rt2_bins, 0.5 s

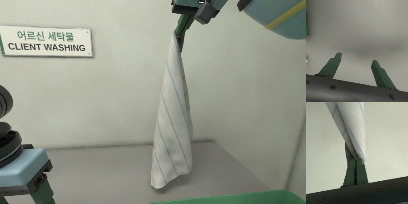R 620 -130 577, 94 8 -34, -8 100 1, 2. L 440 214 194, 17 0 -98, 0 100 0, 70. Base. Head -6 12. Camera 245 -9 433, 98 -10 -20, -10 -100 0

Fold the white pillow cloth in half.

0 128 128 128 128 128 128 249 128 128 128 128 128 128 93 128 128 128 128 128
